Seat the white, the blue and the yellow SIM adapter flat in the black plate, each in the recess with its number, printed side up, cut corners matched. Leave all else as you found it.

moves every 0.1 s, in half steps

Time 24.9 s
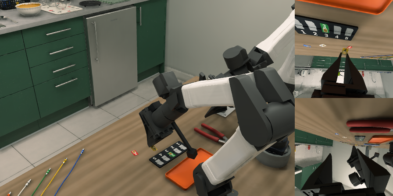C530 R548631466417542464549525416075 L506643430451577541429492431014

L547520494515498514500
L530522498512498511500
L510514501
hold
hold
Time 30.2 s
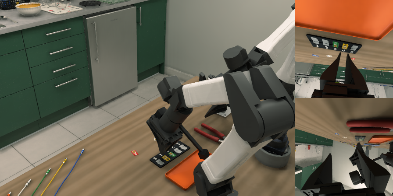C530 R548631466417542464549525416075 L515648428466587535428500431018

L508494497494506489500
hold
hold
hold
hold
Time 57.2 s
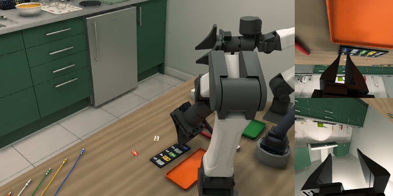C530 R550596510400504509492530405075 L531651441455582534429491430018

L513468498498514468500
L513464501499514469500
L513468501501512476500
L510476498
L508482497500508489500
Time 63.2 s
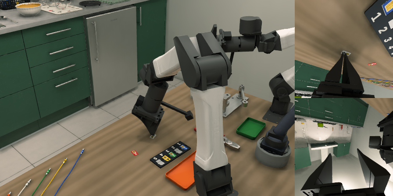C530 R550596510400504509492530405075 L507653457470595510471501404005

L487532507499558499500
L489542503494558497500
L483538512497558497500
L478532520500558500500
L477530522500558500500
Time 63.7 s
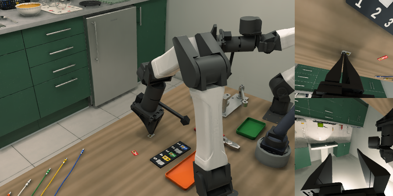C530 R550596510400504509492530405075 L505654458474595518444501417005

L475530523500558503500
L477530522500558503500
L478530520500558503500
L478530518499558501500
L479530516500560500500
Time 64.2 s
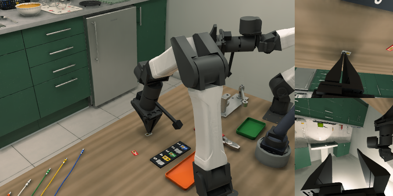C530 R550596510400504509492530405075 L504654460480595525422500438005

L478532515500560500500
L479532513500560500500
L484534502494560497500
L490536490490560496500
L493538487489560495500
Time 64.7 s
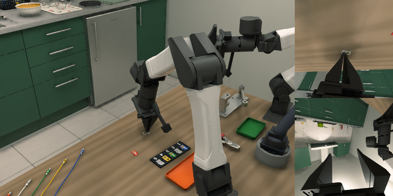C530 R550596510400504509492530405075 L502654462489594531406500465005

L494538486489560495500
L493538487487558493500
L491538486489558495500
L490538488489558495500
L490538488490560493500
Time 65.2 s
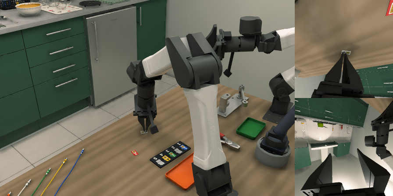C530 R550596510400504509492530405075 L501654463498595533400500494005

L488538486490560493500
L487540488490560493500
L487540488491560495500
L487540488490560496500
L488540489490560496500
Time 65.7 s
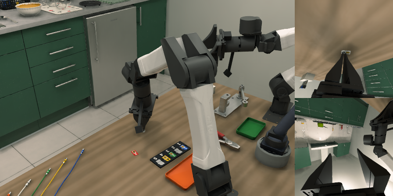C530 R550596510400504509492530405075 L499654464509594532403501525005

L487540490490560496500
L486540489491560495500
L486542489493560496500
L484542491493558496500
L484542491493558496500
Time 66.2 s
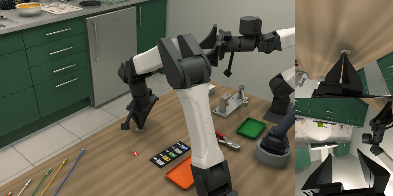C530 R550596510400504509492530405075 L497654465518594528415500553005

L481544493493558496500
L480544495494554495500
L472546501493542493500
L462548508
L451550517493518493500
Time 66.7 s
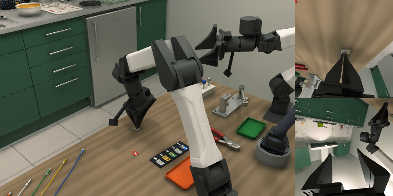C530 R550596510400504509492530405075 L493654468525594523429502570005

L443552520
L437556517494506495500
L435558510
L441560507
L446562507493504496500
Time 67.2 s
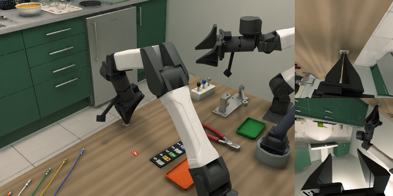C530 R550596510401504509492530405075 L483654474526593524430501571005

L460562501
hold
hold
hold
L501554482489502495500
L512548478487500493500
L515546478
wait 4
L507522484490500496500
L501496493496498499500
L497472500500498503500
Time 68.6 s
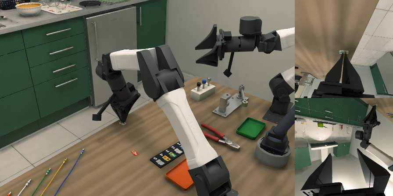C530 R550596510401504509492530405075 L481653476527593525430501572005

L490452507503494506500
L489456514506484508500
L485468519507470510500
L489478514506456508500
L486478515507446507500
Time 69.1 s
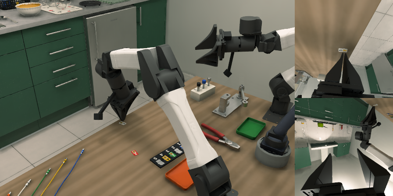C530 R550596510401504509492530405075 L480652477524593528423501564005

L488474513509440508500
L486468517509436508500
L486466517510436510500
L486466517510436510500
L488470516509436508500
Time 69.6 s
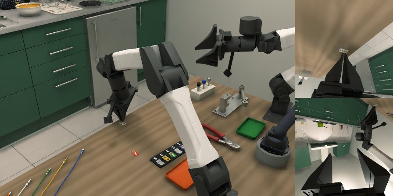C530 R550596510401504509492530405075 L480652477514593534407501536005

L489472514509436508500
L489472514510434507500
L489472512510434507500
L489470512510434507500
L488470513509436508500
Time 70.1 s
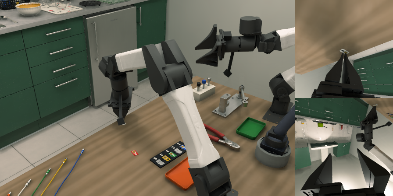C530 R550596510401504509492530405075 L480652476502593536400501503005

L489472512509436508500
L490474510509436508500
L492476509509434508500
L492476509509434508500
L489474509509434508500
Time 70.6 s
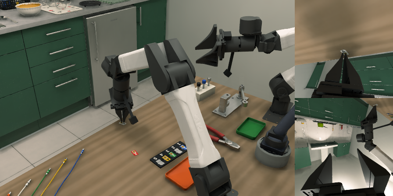C530 R550596510401504509492530405075 L480653476490593535404501471005

L488472510510434507500
L488472510510434507500
L490474507509436508500
L493484504504442507500
L497494500502450504500
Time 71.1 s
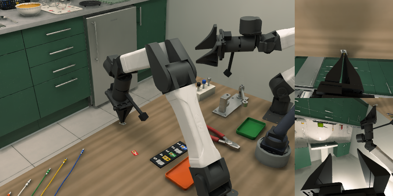C530 R550596510401504509492530405075 L479653476479593529419501441005

L499502499497456503500
L500510494494460500500
L501512493494458500500
L503512494493454499500
L504514493493454499500
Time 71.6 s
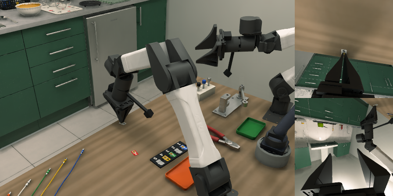C530 R550596510401504509492530405075 L479653475473593524433501425005

L503514494493458499500
L504514496494466500500
L504518493493476499500
L511536483489486495500
L515552473484496491500
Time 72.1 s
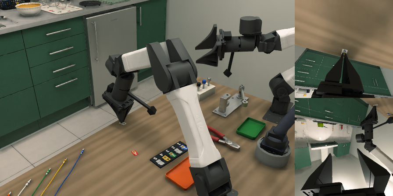C530 R550596510401504509492530405075 L479653476470593521445501417005

L507552481488502492500
L494546495494510495500
L485544505496520496500
L479542511497532497500
L480544506494536495500
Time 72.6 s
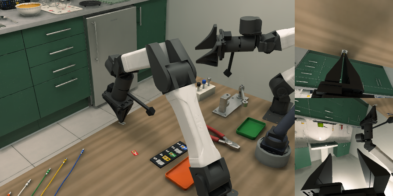C530 R550596510401504509492530405075 L478654476471593522441501419005

L486548495490534490500
L486550492
L486550492488516492500
hold
hold
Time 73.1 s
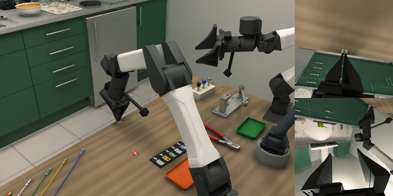C530 R550596510401504509492530405075 L474654478474593526431501427005

hold
L502550480488502489500
hold
hold
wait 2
L500550483
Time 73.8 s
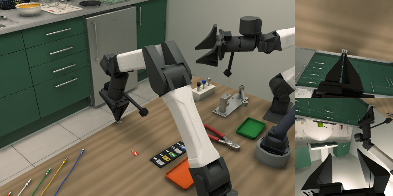C530 R550596510401504509492530405075 L474654478474593526431501428005

L497550486
hold
L501552484
L512558476484502491500
L522558471483500489500
L518534478486500492500
L511504486493500496500
L503474494497500500500
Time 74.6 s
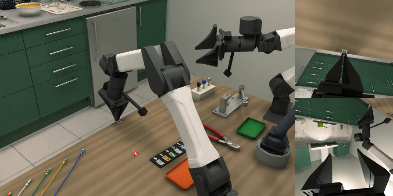C530 R550596510401504509492530405075 L473653479474593526431501428005

L496452502503498503516
L490468496499494501500
L481492496494488500500
L476506499494486500500
L475518501494484500500
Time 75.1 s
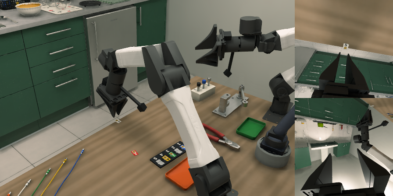C530 R550596510401504509492530405075 L471649481472592527432502426021

L480532495
L488536486489488498500
hold
L493520487
L493514490493492499500
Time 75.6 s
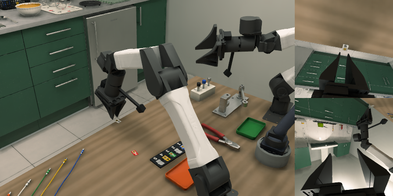C530 R550596511401504509492530405075 L470652481472593525435500424021

hold
hold
L494518489
hold
hold
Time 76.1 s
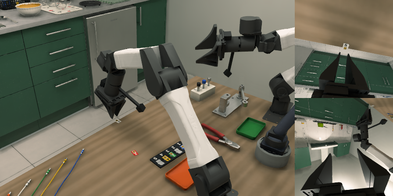C530 R550596511401504509492530405075 L470651481472593525435501424021

hold
hold
hold
L505524491493496496500
L517532494491498492500
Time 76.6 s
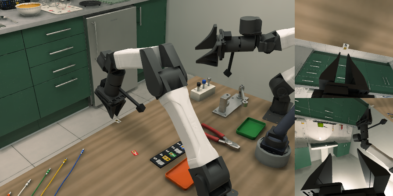C530 R550596511401504509492530405075 L470651481472593525435501424021

L520538494
L521542492490498490500
L517544488490498490500
L517542488
hold
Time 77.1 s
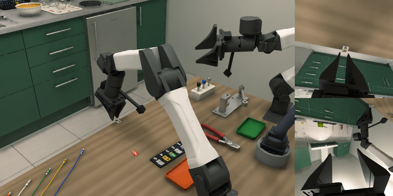C530 R550596511401504509492530405075 L471653481473593524435501424021

hold
hold
hold
hold
hold
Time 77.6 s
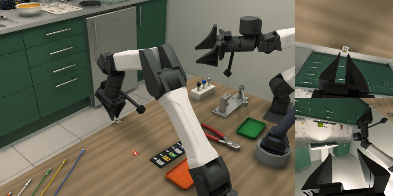C530 R550596511401504509492530405075 L471654481473593524435501424021

hold
L517532488491498492500
L518532487490498490500
hold
L519530485
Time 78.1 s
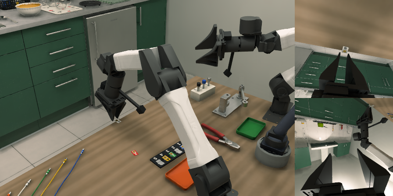C530 R550596511401504509492530405075 L471654481474594524435501424021

L518530487
hold
hold
hold
hold
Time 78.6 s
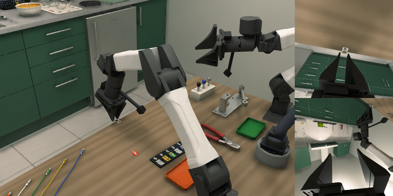C530 R550596511401504509492530405075 L472654481474594523435500424021

hold
hold
hold
hold
hold
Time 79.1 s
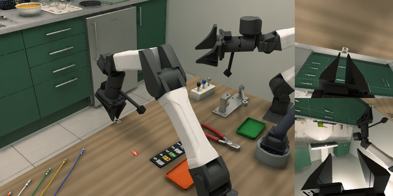C530 R550596511401504509492530405075 L472654481474594523435500424021

L515526490
L514526491493498493500
hold
hold
hold
